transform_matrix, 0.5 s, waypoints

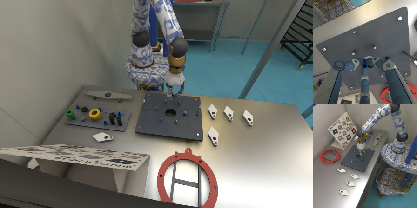R 392 235 117, 0 -1 -100, 77 64 -1, 10, tips 0 -13 146, 11 6 145, -12 7 145. Base. Camera 924 245 620, -67 -12 -73, -16 99 -1
matrix: -0.640 0.768 -0.005 0.392 0.768 0.640 -0.010 0.235 -0.005 -0.010 -1.000 0.117; gripper: 0.010; thumb: 0.000 -0.013 0.146; index: 0.011 0.006 0.145; middle: -0.012 0.007 0.145
base: 0.000 0.000 0.000

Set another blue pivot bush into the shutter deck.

matrix: -0.647 0.763 0.000 0.380 0.763 0.647 0.001 0.272 0.001 0.001 -1.000 0.090; gripper: 0.000; thumb: 0.000 -0.004 0.141; index: -0.003 -0.001 0.138; middle: 0.001 0.000 0.138
